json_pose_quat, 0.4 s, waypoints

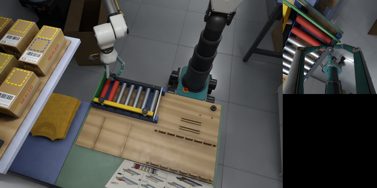R 398 -469 865, 1 1 -100, -99 -11 -1, 34, tips 0 -23 199, 20 12 199, -20 12 200. Base. Camera 952 -140 1765, -47 -15 -87, -27 96 -2
{"arm": {"position": [0.398, -0.469, 0.865], "rotation": [0.005, -0.744, 0.669, -0.001], "gripper": 0.034, "thumb": [0.000, -0.023, 0.199], "index": [0.020, 0.012, 0.199], "middle": [-0.020, 0.012, 0.200]}, "base": [0.000, 0.000, 0.000]}

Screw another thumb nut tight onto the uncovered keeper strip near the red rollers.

{"arm": {"position": [0.397, -0.469, 0.865], "rotation": [0.002, -0.667, 0.745, -0.002], "gripper": 0.011, "thumb": [0.000, -0.014, 0.198], "index": [0.010, 0.006, 0.197], "middle": [-0.009, 0.005, 0.197]}}
